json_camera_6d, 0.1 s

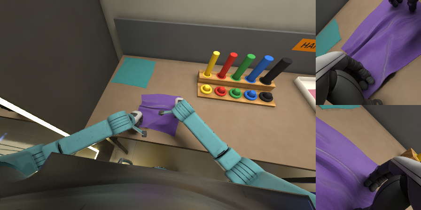R 106 37 685, 0 53 85, 23 -82 52, 45, tips 15 17 124, 21 77 126, 4 78 125. L -102 112 633, -2 65 76, -17 75 -64, 30, tips 15 -24 124, 22 -69 125, 4 -70 125. Base. Head 9 57. Camera 1412, 0 -54 -84
{"right": {"position": [0.106, 0.037, 0.685], "rotation": [-0.973, -0.194, 0.123, 0.230, -0.824, 0.518], "gripper": 0.045, "thumb": [0.015, 0.017, 0.124], "index": [0.021, 0.077, 0.126], "middle": [0.004, 0.078, 0.125]}, "left": {"position": [-0.102, 0.112, 0.633], "rotation": [0.984, 0.147, -0.097, -0.175, 0.748, -0.641], "gripper": 0.030, "thumb": [0.015, -0.024, 0.124], "index": [0.022, -0.069, 0.125], "middle": [0.004, -0.070, 0.125]}, "base": [0.000, 0.000, 0.000], "head": [0.149, 1.001]}

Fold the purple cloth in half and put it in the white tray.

{"right": {"position": [0.106, 0.038, 0.686], "rotation": [-0.973, -0.193, 0.124, 0.229, -0.825, 0.517], "gripper": 0.047, "thumb": [0.015, 0.016, 0.125], "index": [0.021, 0.077, 0.126], "middle": [0.004, 0.077, 0.126]}, "left": {"position": [-0.104, 0.118, 0.629], "rotation": [0.984, 0.148, -0.097, -0.176, 0.746, -0.642], "gripper": 0.029, "thumb": [0.015, -0.024, 0.124], "index": [0.021, -0.067, 0.125], "middle": [0.005, -0.070, 0.126]}, "base": [0.000, 0.000, 0.000], "head": [0.147, 1.001]}
